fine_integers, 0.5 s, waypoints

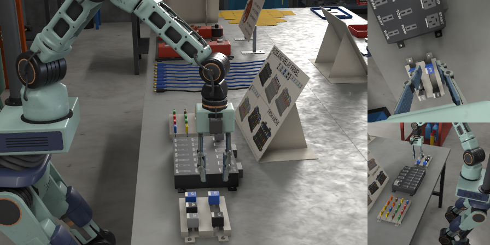R 499 -248 895, -1 1 -100, 100 -1 -1, 44. Base. Camera 387 -1618 1558, 2 93 -36, 100 -4 -3
49948,-24808,89458,-22185,-22071,64,4407,0,0,0

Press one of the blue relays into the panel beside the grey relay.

49668,-27206,88047,-22227,-22104,105,4407,1,2,0
